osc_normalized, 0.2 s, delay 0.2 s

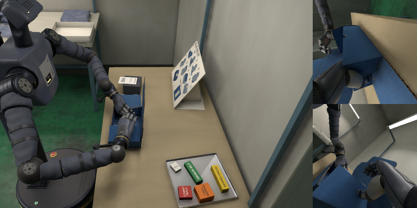R 511 -180 930, 26 73 -63, 0 65 76, 54, tips 14 12 124, 21 81 125, 4 81 125, -13 82 121, -28 83 109. L 514 37 811, 80 1 -60, -2 100 0, 7, tips 22 -42 123, 21 -55 121, 4 -74 125, -12 -87 122, -28 -89 109. Base. Camera 574 -1066 1780, 6 78 -63, 100 -4 4

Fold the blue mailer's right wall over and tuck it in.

[0.005, 0.103, -0.138, 0.028, -0.002, -0.001, -0.09, 0.000, 0.000, 0.000, 0.000, 0.000, 0.000, 0.000, 0.000, 0.000, 0.000, 0.000, 0.000, 0.000, 0.000, 0.000, 0.000, 0.000, 0.000, 0.000, 0.000, 0.000, 1.00, 0.000, 0.000, 0.000, 0.000, 0.000, 0.000, 0.000, 0.000, 0.000, 0.000, 0.000, 0.000, 0.000, 0.000, 0.000, 0.000, 0.000, 0.000]
